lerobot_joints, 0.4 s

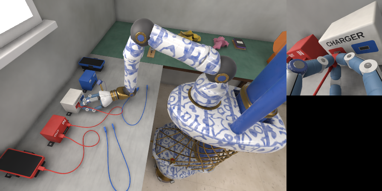R joints 2 66 3 110 -31 -79 153, 654 130 848, 86 50 -12, 13 -43 -89, 6, tips 0 -9 145, 10 6 147, -9 8 147. Torso joints 536. Base. Camera 297 497 1447, 9 -64 -76, -98 -19 5
{"j1.pos": 2.2, "j2.pos": 66.2, "j3.pos": 3.1, "j4.pos": 110.3, "j5.pos": -31.2, "j6.pos": -78.6, "j7.pos": 153.4, "grip.pos": 4, "thumb_x.pos": 0.0, "thumb_y.pos": -9.0, "thumb_z.pos": 145.0, "index_x.pos": 10.3, "index_y.pos": 6.0, "index_z.pos": 147.4, "middle_x.pos": -9.2, "middle_y.pos": 8.3, "middle_z.pos": 146.6, "t1.pos": 536.2, "forward.pos": 0.0, "left.pos": 0.0, "turn_left.pos": 0.0}

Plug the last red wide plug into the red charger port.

{"j1.pos": 2.3, "j2.pos": 66.2, "j3.pos": 3.1, "j4.pos": 110.3, "j5.pos": -31.3, "j6.pos": -78.5, "j7.pos": 153.5, "grip.pos": 0, "thumb_x.pos": 0.0, "thumb_y.pos": -1.4, "thumb_z.pos": 140.8, "index_x.pos": 9.0, "index_y.pos": 5.7, "index_z.pos": 147.0, "middle_x.pos": -2.1, "middle_y.pos": 0.9, "middle_z.pos": 142.2, "t1.pos": 536.2, "forward.pos": 0.0, "left.pos": 0.1, "turn_left.pos": 0.0}
